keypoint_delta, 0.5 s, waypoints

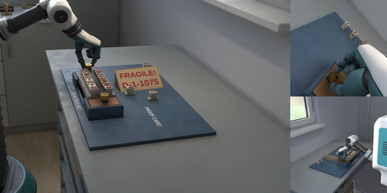R -179 462 1294, 0 100 1, 84 0 55, 10, tips 13 30 124, 17 64 125, 7 44 69, -10 42 62, -22 41 56. Base. Camera 548, 2 41 91, 100 -5 0

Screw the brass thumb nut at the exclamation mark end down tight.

R499500500497499497505499503t492498500i509503500m500500499r500500500l500500500 B500500500
